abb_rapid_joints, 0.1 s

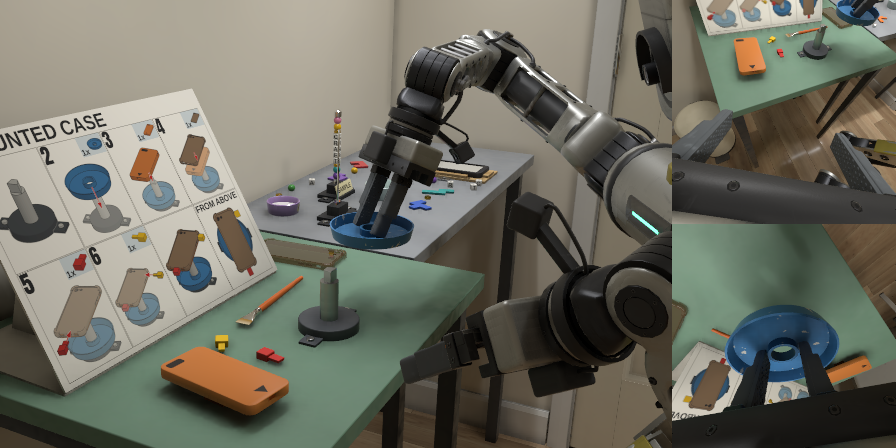R joints 131 54 -108 123 -78 72 41, 411 -156 924, 37 19 -91, -46 89 0, 34. L joints 22 53 23 128 -76 96 -20, 359 251 941, 42 -69 -60, -88 -46 -9, 110. Torso joints 224. Base. Camera 504 858 1265, -4 -95 -32, -100 4 2
T_ROB_R: MoveAbsJ [131.3,53.7,-108.2,123.0,-77.6,71.6,40.7], vmax, fine, tool0;
T_ROB_R: g_MoveTo 33.7;
T_ROB_L: MoveAbsJ [21.5,52.9,23.4,127.7,-76.2,96.3,-19.7], vmax, fine, tool0;
T_ROB_L: g_MoveTo 110.0;
Set_torso [224.2];
Set_base [0.0,0.0,0.0];

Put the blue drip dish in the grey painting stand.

T_ROB_R: MoveAbsJ [130.2,43.3,-108.1,115.0,-78.5,70.7,48.7], vmax, fine, tool0;
T_ROB_R: g_MoveTo 0.2;
T_ROB_L: MoveAbsJ [21.7,52.9,23.4,127.7,-76.1,96.4,-19.6], vmax, fine, tool0;
Set_torso [223.4];
Set_base [-0.1,0.0,0.0];
